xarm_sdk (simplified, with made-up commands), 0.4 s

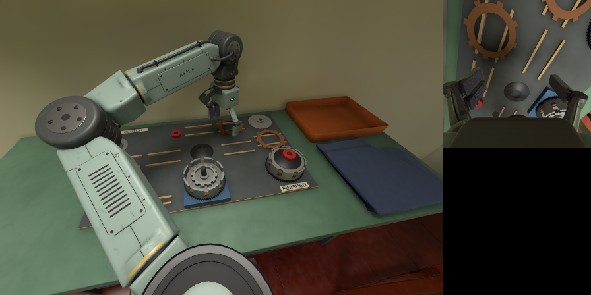R 702 -111 941, -1 0 -100, -91 -41 1, 116. Base. Camera 235 -15 1313, 69 -13 -71, -18 -98 0
arm.set_servo_cartesian([701.7, -110.7, 941.5, 179.3, 0.4, -65.7])
arm.set_gripper_position(822)
base.move(0.0, 0.0, 0.0)

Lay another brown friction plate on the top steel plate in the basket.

arm.set_servo_cartesian([774.8, -148.6, 916.2, 179.8, 0.0, -67.2])
base.move(-0.1, 0.0, 0.0)
